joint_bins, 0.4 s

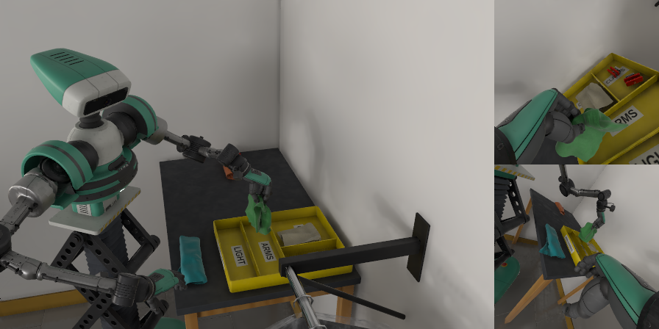R joints 52 85 -68 102 139 -60 -89, 381 -295 145, 3 26 -97, 14 96 26, 68, tips 15 5 125, 21 88 125, 4 89 126, -13 89 122, -27 89 109. L joints 40 39 -40 113 18 -99 65, 510 207 171, 3 2 -100, -89 -45 -4, 1, tips 15 -34 125, 21 -50 125, 3 -50 126, -13 -47 122, -27 -48 110. Torso joints 345. Base. Camera 923 -1144 1069, -29 84 -47, 95 31 -3

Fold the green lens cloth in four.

128 128 128 128 128 128 128 182 128 128 128 128 128 128 128 128 128 128 128 128 128 128 128 123 128 125 113 129 150 120 0 128 128 128 128 128 128 128 128 128 128 128 128 128 128 128 128 128 128 128
